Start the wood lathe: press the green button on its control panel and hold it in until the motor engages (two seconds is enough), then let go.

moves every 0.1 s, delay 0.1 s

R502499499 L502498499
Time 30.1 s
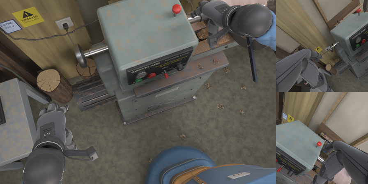C575 R547668345500600500465500594096t517487622i529606624m506607625r482607621e624657306 L447666268500600500535500406096t517513622i529394623m506393625r482393621e438666186

Rt507504501i500503499m500501500
Rt537526501i501512494m500509498r500504499
Rt558556488i503527483m500525493r499513495
Rt550581468i504531476m500533487r497527485
Rt511588454i503524481m500530484r497530480
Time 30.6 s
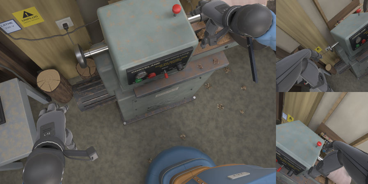C575 R547668345500600500465500594084t567524618i531622615m506625621r481616618e623657306 L447666268500600500535500406096t517513622i529394623m506393625r482393621e438666186

Rt483564463m500521484
Rt481531482m500509491
Rt489508497i500503496m500501499r500503497
Rt496496507i499493506m500476516r501489509
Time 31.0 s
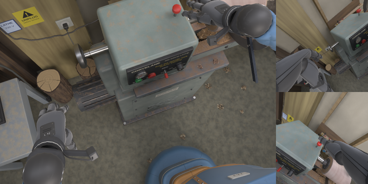C575 R547668345500600500465500594029t564600576i533640600m506650604r478642600e623657306 L447666268500600500535500406096t517513622i529394623m506393625r482393621e438666186

Rt491489514i498485513m500420516r505446521
Rt483483516i498480515m500396477r509405497
Rt476483512i498483510m500423446r507413454
Rt483489505i499490505m500470447r503453441
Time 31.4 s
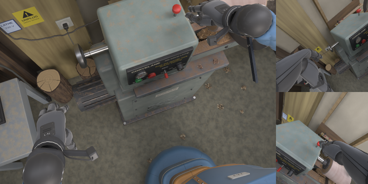C575 R547668345500600500465500594000t554590589i531623615m506570619r484584620e624657306 L447666268500600500535500406096t517513622i529394623m506393625r482393621e438666186

Rt491494502m500496475
Rt497496502i500499500m500500492
Rt498498502i500501499m500500497r500500496
R504500493501500501500t498499500
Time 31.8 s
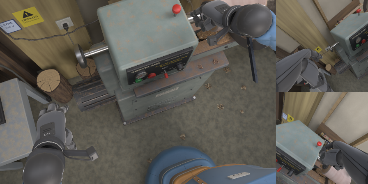C575 R547668345500600500465500594000t537578595i529609622m506540566r487538561e624657306 L447666268500600500535500406096t517513622i529394623m506393625r482393621e438666186

R507502484503499503500
R511505473506498505500
R512509463508498506500
R510515456510497507500
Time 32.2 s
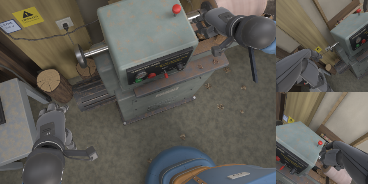C575 R550670336495600507464492593000t535577595i529607623m506540565r487537560e633661308 L447666268500600500535500406096t517513622i529394623m506393625r482393621e438666186

R505521453510497508500 L501499499
R499527455510497509500e511515503
R494531458511497509500
R489534461511496508500
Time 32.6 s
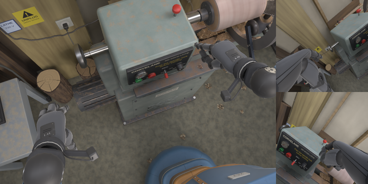C575 R550679320483596521462474589000t535577595i529607623m506540565r487537560e638666309 L447666268500600500535500406096t517513622i529394623m506393625r482393621e438666186

R484537465511496508500
R481538470511497509500
R478539474511497509500
R476539477511496508500e470525498
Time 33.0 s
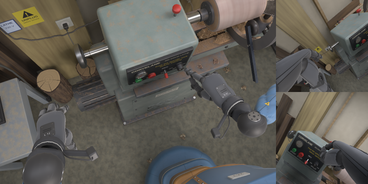C575 R541697304468587538463452579000t535577595i529607623m506540565r487537560e628679311 L447666268500600500535500406096t517513622i529394623m506393625r482393621e438666186

R474539480511496508500e469525496
R472539485511497508500e469527494
R470539489510497508500e469527491
R468538493509497508500e472526490
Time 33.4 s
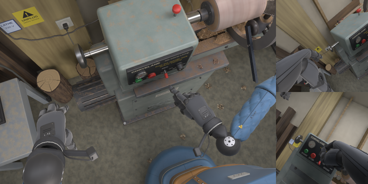C575 R530713297458577548465437569000t535577595i529607623m506540565r487537560e617687309 L447667268500600500535500406096t517513622i529394623m506393625r482393621e438666186

R467537497508498507500e473526488
R468532503506498505500e478521488
R471525510e485515491
R478516516501499501500e492508495
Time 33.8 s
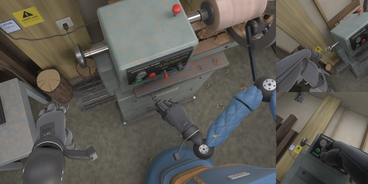C575 R513730297449565556470426560000t535577595i529607623m506540565r487537560e604700303 L447666268500600500535500406096t517513622i529394623m506393625r482393621e438666186

R485507520e498502499
R491500520e501498501
R495498518e502497501
R497498514e502497501
